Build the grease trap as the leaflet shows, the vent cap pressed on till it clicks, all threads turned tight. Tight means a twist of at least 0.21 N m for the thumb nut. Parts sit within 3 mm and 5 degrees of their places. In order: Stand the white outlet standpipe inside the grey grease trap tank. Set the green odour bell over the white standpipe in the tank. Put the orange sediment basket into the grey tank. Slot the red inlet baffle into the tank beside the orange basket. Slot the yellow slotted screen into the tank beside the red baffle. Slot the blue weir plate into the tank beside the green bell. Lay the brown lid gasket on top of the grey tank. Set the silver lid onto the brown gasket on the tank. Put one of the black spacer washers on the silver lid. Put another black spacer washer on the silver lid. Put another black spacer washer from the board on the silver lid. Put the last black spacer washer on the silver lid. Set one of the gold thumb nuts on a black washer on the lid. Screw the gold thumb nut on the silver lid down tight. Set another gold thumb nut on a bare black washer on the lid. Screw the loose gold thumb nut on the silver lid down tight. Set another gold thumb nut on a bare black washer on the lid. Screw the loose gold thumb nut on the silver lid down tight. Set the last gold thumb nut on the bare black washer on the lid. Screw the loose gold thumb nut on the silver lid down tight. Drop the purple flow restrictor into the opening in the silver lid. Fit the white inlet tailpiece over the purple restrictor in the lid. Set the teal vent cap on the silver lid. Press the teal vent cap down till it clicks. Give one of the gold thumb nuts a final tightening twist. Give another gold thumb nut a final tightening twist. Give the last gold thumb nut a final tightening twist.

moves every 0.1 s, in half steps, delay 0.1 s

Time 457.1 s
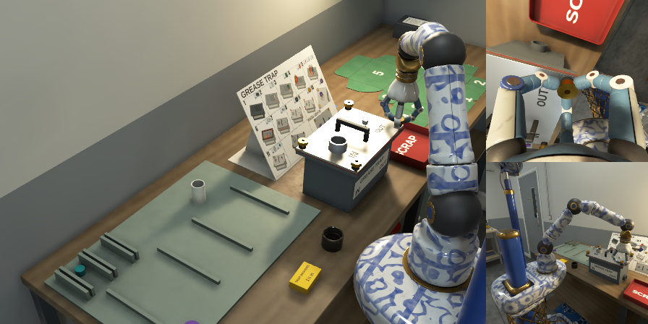C535 R615718601501600499556498417022t500481630i517509631m484509631e607627526

R500498500500564500500
hold
Rt500508495i487492491m511493492
Rt500507496i489493492m510494493
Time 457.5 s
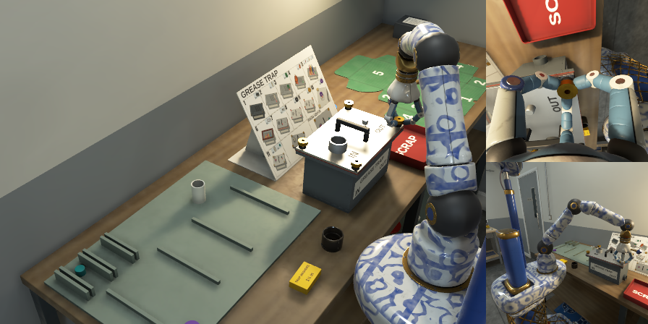C535 R615718601501600499521499402022t500481630i517509631m484509631e603627526

Rt500504498i493495496m506496496
Rt500502499i497498499m502499499
R501498502500496500500t500500499i499500500m501500500
R500498500500488500500t500499500i501500500m500501500
R500498500500476500500t500499499i501500499m499500499
R500500500500444500500t500498499i502500499m499501499
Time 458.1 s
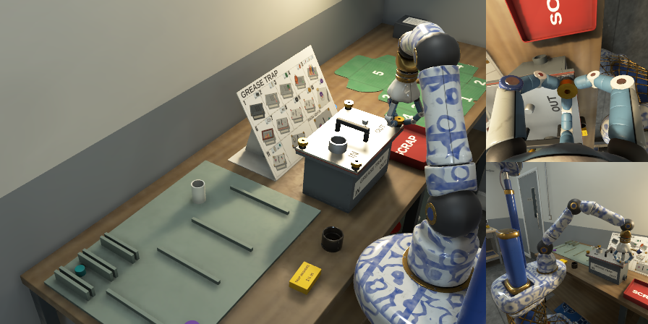C535 R615718601501600499525499403026t500479631i519511632m482510632e604627526

R500500500500412500500t500496500i504502499m496503499
R500500500498400501500t500496501i505502500m495504500e526498499
R500498500498396501500t500497502i504502501m496503501
R502498499498396501500i501501501
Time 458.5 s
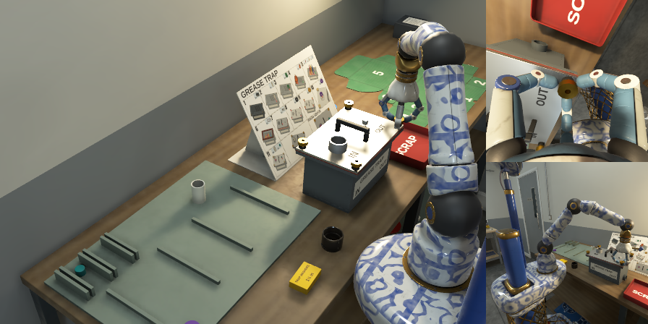C535 R615718601501600499573498432034t500475631i522512631m479512631e607627526

R500500500500396500500t500499501
R500500500500396500500m500500501
R500500500498398501500
R500498500498396501500e527502500
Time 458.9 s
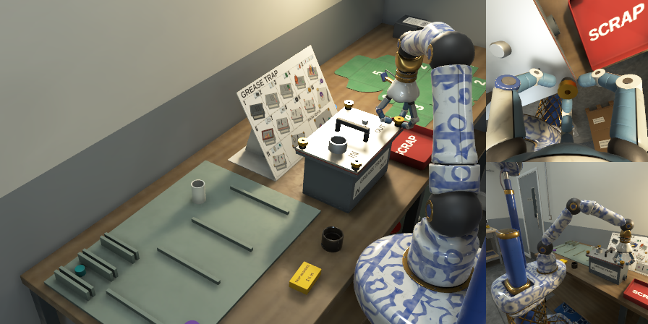C535 R615718601502600499600498503038t500473632i524513632m477514632e611626526

R500500500498396501500
R500500500498398501500
R500500500498398501500
R500498500498396501500
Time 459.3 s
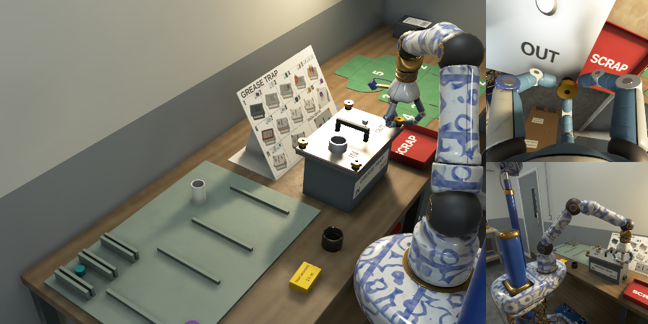C535 R615718601501600499569500572037t500473632i523513632m477513633e616627526

R500500500498394501500
R500500500498396501500
R500500500498398501500e527504500
R499500498498396501500
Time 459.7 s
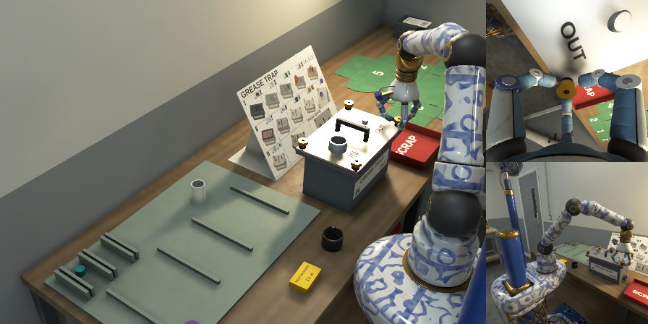C535 R615718601501600499498501600037t500473632i523513632m477513633e620627526

R500500500498396501500
R500500500498396501500
R500500500500396503500
R500500500500396503500
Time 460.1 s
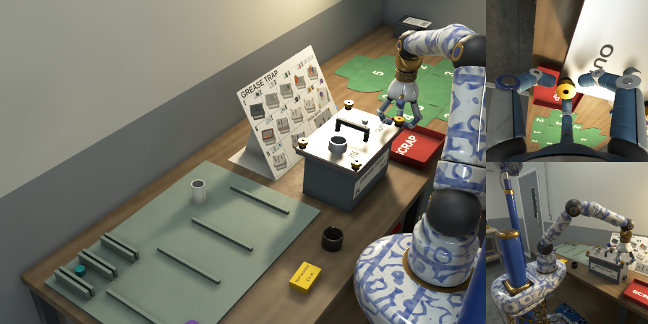C535 R615718601501600498428502569037t500473632i523513632m477513633e626628526

R500498500500396500500e527510500
R500498500500398500500
R500500500498398501500
R500500500498396501500
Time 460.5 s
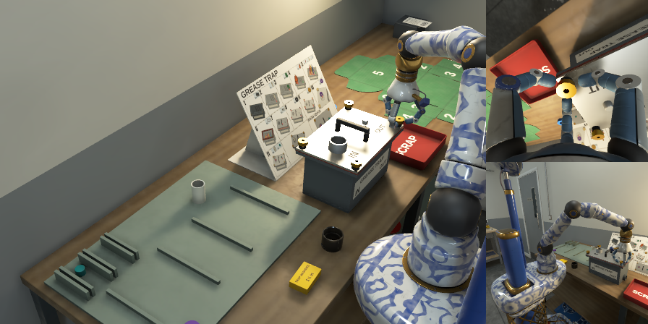C535 R615718601501600499400501499037t500473632i523513632m477513633e631630526

R500500500500396500500
R499500498500396500500e528514502
R499500498498404501500
R500500500498440501500
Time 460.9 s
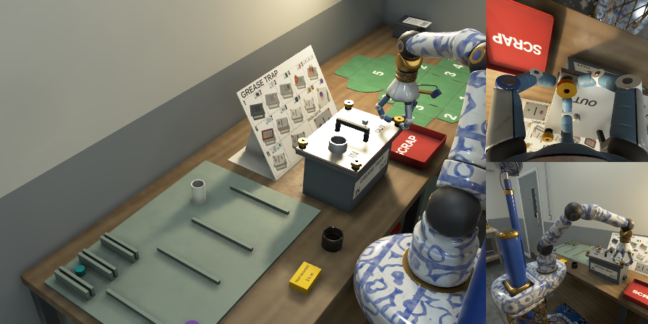C535 R615718601501600499430500429037t500473632i523513632m477513633e636633527

R500500500500478500500
R500500500
hold
Rt500503500i498499500m502499500
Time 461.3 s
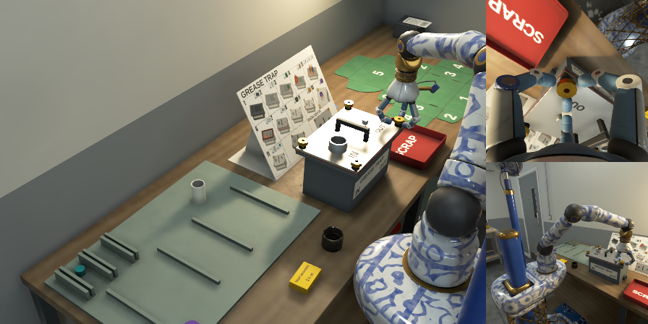C535 R615718601501600499452499413037t500473632i523513632m477513633e638634527

R500500500t500508500i493496500m507496500
R500500500500502500500t500511500i490495500m510494500
R500500500500506500500t500500499i498499499m502499498
R500500500500512500500t500503496i495497495m506497494
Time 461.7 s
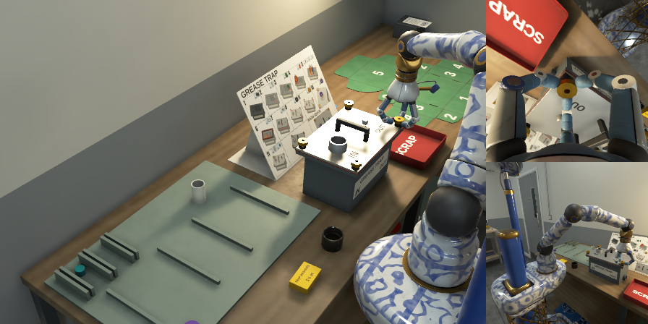C535 R615718601501600499451500413025t500480633i518510632m482510633e638634527

R500500500500524500500t500508493i488493490m512493489
R500500500500538500500t500512493i484491488m516491489
R502498499502568499500m514492491
R500496497502596499500m513492491
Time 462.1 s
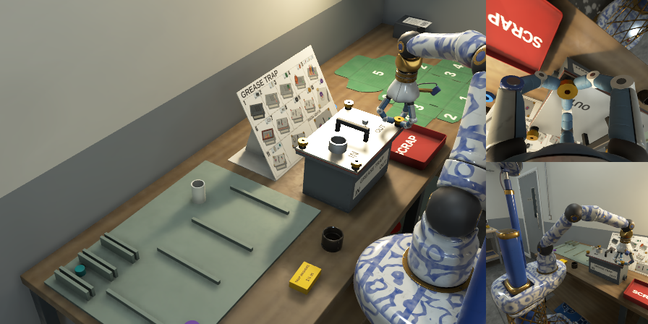C535 R615719601501600498436499423022t500481630i518509630m484509630e637634527

R500496497502608499500i485492490
R499496498502610499500
R499498498502610499500e479490498
R499498498500610500500
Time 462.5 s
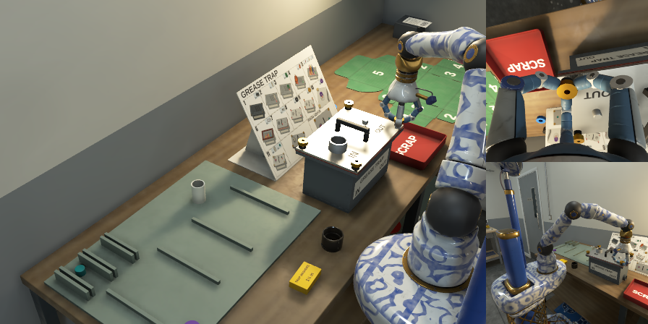C535 R615719601501600499401501489022t500481631i517509630m484508630e631630526

R499498498500610500500
R499498498502608499500
R499496498502610499500
R499498498502610499500
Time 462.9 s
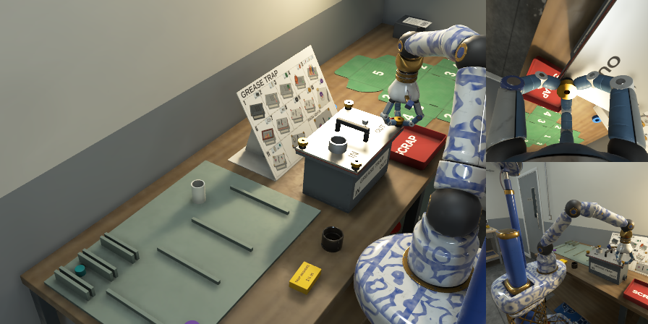C535 R615719601501600499424502565022t500481631i517510630m484508630e626629526

R499498498502608499500
R499498498502610499500e482496498
R497498500502610499500
R498498501502608499500
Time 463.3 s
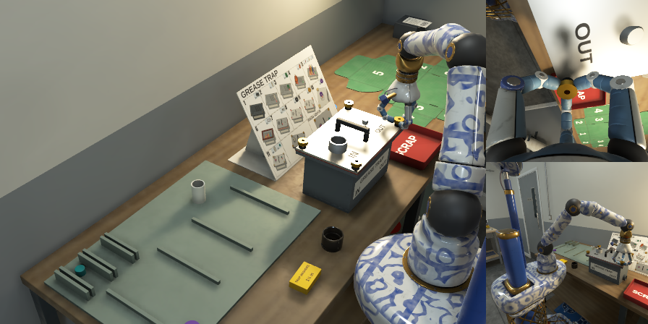C535 R615719601501600499497501600022t500481631i517510630m483508630e621627526

R498498501502608499500
R498498501502610499500
R498498501502610499500t500510493i486491490m514494491
R498498501502610499500
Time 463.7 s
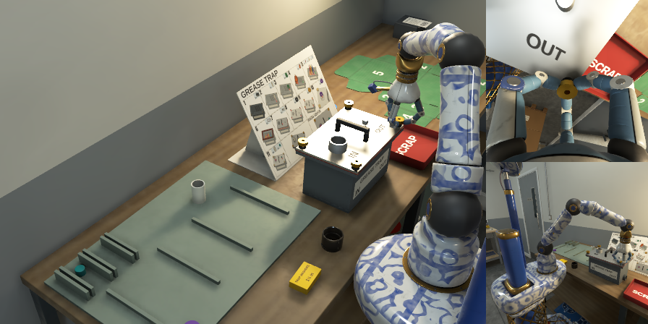C535 R615719601501600499571500571022t500481631i517509630m484509630e616627526

R498498501502612499500e484498501
R500498503502612499500
R501498502500610500500i484495490m511488491
R500498500502612499500t500508496i486500492m508486492
